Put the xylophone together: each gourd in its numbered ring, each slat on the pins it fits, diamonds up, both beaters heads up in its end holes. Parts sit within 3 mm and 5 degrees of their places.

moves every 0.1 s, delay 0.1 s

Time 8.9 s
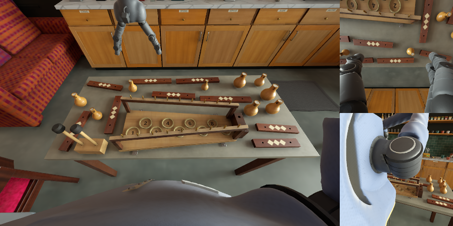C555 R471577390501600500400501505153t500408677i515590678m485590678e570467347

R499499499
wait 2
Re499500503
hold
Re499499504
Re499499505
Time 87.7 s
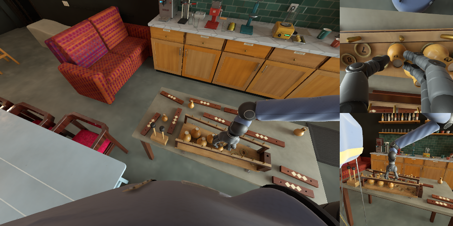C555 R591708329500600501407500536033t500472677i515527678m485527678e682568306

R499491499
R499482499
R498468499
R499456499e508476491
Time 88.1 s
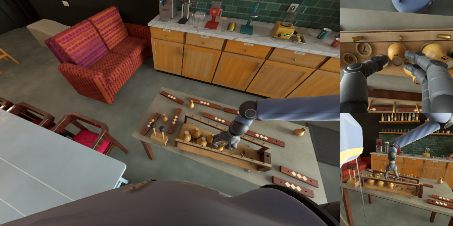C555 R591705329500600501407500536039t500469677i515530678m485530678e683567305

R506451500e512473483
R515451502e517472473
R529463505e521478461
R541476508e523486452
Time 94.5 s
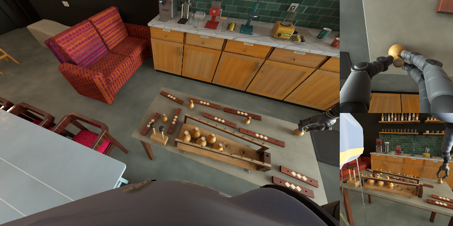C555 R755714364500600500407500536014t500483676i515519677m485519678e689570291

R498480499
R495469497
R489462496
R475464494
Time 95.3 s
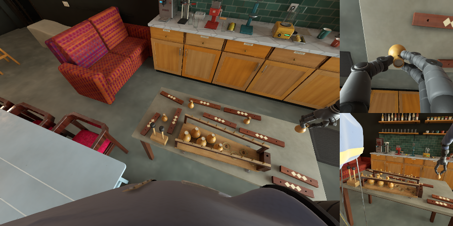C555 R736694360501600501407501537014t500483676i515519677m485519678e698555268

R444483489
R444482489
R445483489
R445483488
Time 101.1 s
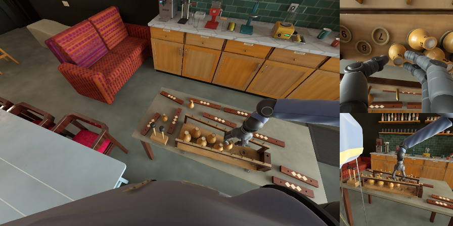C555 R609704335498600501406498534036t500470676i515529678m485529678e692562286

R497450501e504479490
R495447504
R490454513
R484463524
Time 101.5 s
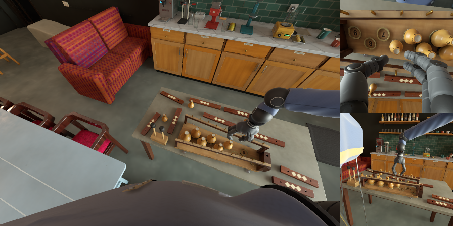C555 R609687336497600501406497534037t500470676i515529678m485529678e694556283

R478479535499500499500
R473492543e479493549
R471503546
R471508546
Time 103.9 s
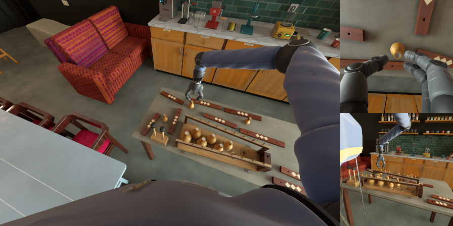C555 R554706431500600500407500536037t500470676i515529678m485529678e621569361

hold
hold
R499503498
R499508498
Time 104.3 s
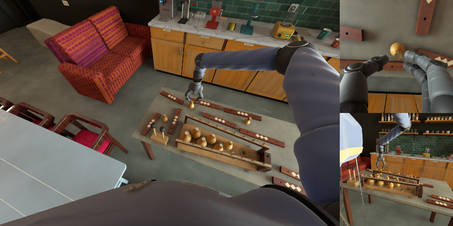C555 R554706431500600500407500536037t500470676i515529678m485529678e621570361

R499514498
R499517498
R499515498
R499510499
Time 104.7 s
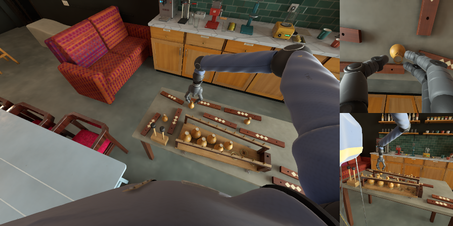C555 R554712430500600500407500536037t500470676i515529678m485529678e619573361

R499504499
hold
hold
R499499499t500504500i500497500m500496500
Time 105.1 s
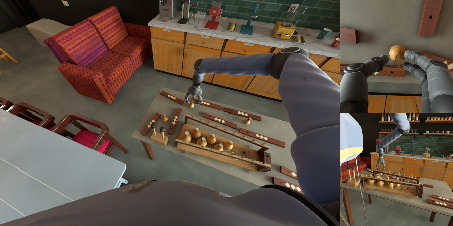C555 R554715430500600500407500536037t500470676i515529678m485529678e619575360

R499500499i500496500m500495500
R499500499t500504500m500495500
Rt500504500i500496500m500495500
Rt500504500i500496500m500495500
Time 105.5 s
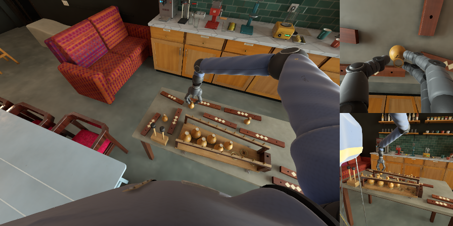C555 R554716430500600500407500536029t500474676i515525678m485524678e619575360

Rt500504500i500496500m500495500
Rt500504500i500496500m500495500
Rt500504500i500496500m500495500
Rt500504500i500496500m500495500
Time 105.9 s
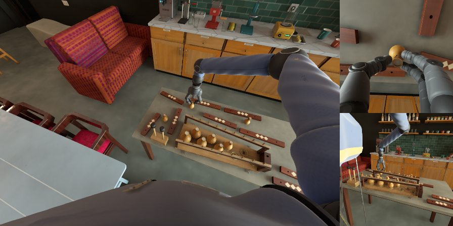C555 R554716430500600500407500536017t500479676i515520678m485518678e619575360

Rt500504500i500496500m500495500
Rt500499500i500499500m500500499
Rt500504498i500498499m500496498
Rt500509496i500495498m500493497
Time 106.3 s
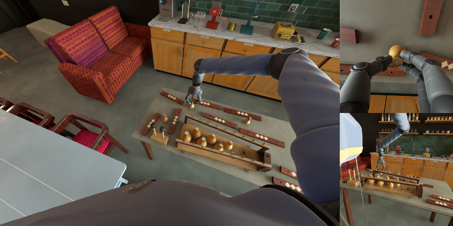C555 R554716430500600500407500536015t500480677i515518678m485517678e619575360

R499497499t500512495i500493497m500491497
R499490499t500511496m500491497
R500480498i500493498e502488502
R501466496m500491497
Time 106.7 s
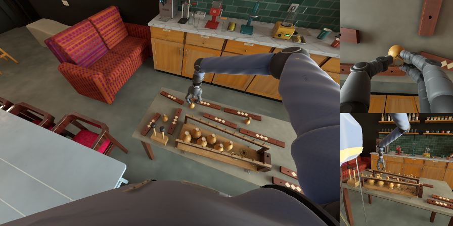C555 R554713430500600500407500536012t500482676i515518677m485516678e619575360

R503454493
R506446488
R510445482e524470491
R514449474e528469487
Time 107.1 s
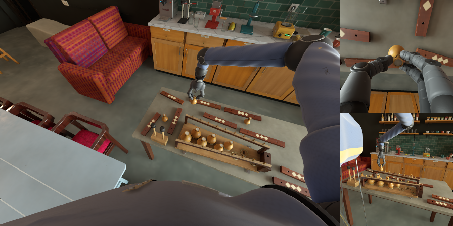C555 R557692426500600501407500536012t500482676i515518678m485516678e630560357

R517455467
R521463461
R524471456
R527478453
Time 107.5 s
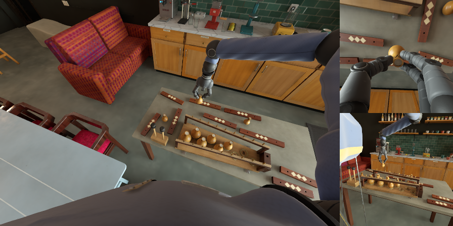C555 R564679413500600501407500536012t500482676i515518678m485516678e641553351

R527482451e539489469
R528486449
R527489450
R528490449
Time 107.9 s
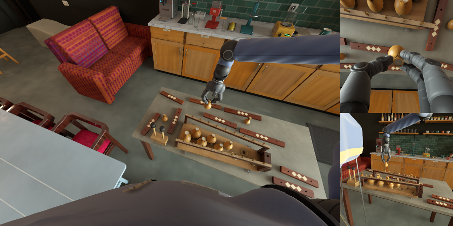C555 R577670391500600501407500536012t500482676i515518678m485516678e661547334

R528490449e534497462
R529489449e534495459
R528489449e533495457
R528490449
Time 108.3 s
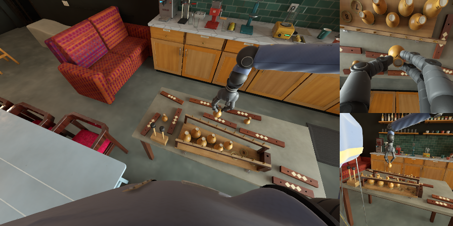C555 R589667370500600501407499536012t500482676i515518678m485516678e676545317

R528490450499501499500
R529490449
R529490449
R528491449e528501442
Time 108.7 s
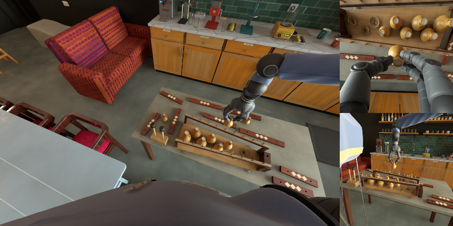C555 R600663352500600501407500537012t500482676i515518678m485516678e685545302

R528493449
R528500450
R527510451
R523525458
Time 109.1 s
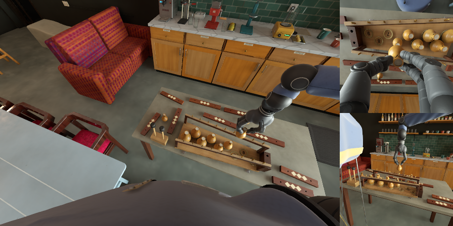C555 R613663330500600501407500537012t500482676i515518678m485516678e698549271

R519537466t500509497i500492497
R512544477
R506543487e502510491
R502533494
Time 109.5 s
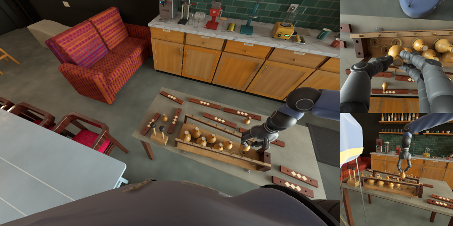C555 R618678320500600500407500537012t500482676i515517677m485516678e699554262

R500521497
R499509498
R499502498
hold
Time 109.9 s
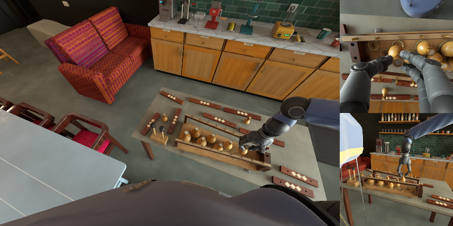C555 R619687319500600500407500537012t500482676i515517677m485516678e699556263

hold
hold
hold
hold
R499498500
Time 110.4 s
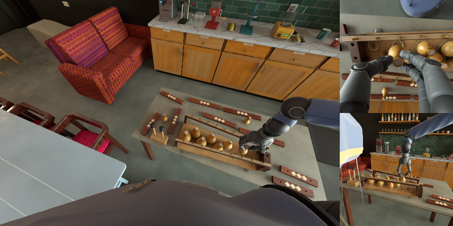C555 R619687319500600500407500537012t500482676i515517677m485516678e699556263

hold
hold
R498499499
hold
R498503499
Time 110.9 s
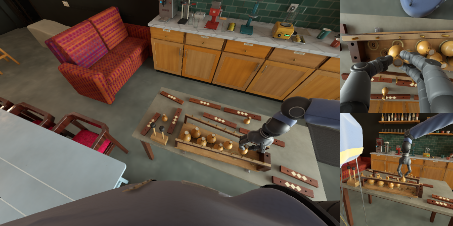C555 R619687319500600500407500537012t500482676i515517677m485516678e699556263

R498510499500500501500
R498522499
R498534500500500502500
R498540500500500502500
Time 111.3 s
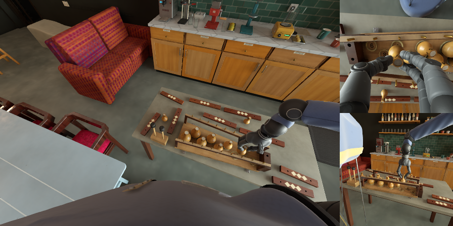C555 R619694319499600500407499537012t500482676i515517677m485516678e699559266

R498537499e497511509
R498528499e498507508
R498518498e500504503
R499508498
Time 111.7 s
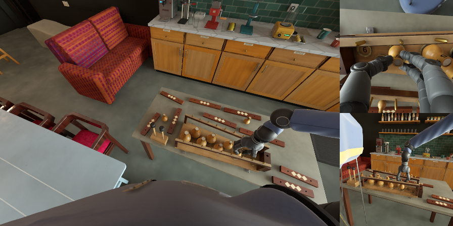C555 R618708319498600499407498537012t500482676i515517677m485516678e697562271

R499502499
hold
hold
R499499499500499500500t500507498i500494498m500493498
